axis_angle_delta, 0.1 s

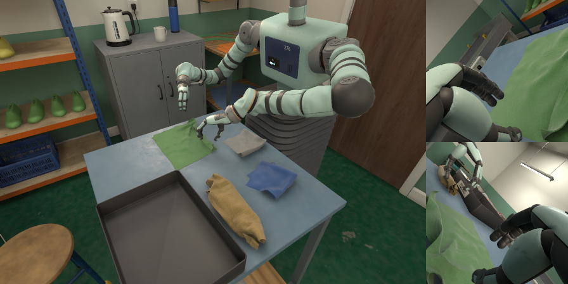R 493 -149 76, 30 45 -84, 47 69 55, 40, tips 12 13 105, 18 65 105, 3 66 105. L 509 86 76, 22 -15 -96, -84 47 -27, 40, tips 12 -13 104, 18 -65 105, 3 -66 105. Base. Camera 854 686 576, -41 -68 -60, -85 52 -1

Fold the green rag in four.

right position: 1.0 0.2 0.3; rotation: 0.26 -0.24 0.94 2.1; gripper: 4.0; thumb: 0.0 0.0 0.0; index: 0.0 0.1 0.0; middle: 0.0 0.0 0.0
left position: 0.7 -0.2 -0.2; rotation: 0.17 0.18 0.97 7.5; gripper: 4.0; thumb: 0.0 0.0 0.0; index: 0.0 0.0 0.0; middle: 0.0 0.0 0.0
base: 0.0 0.0 0.0
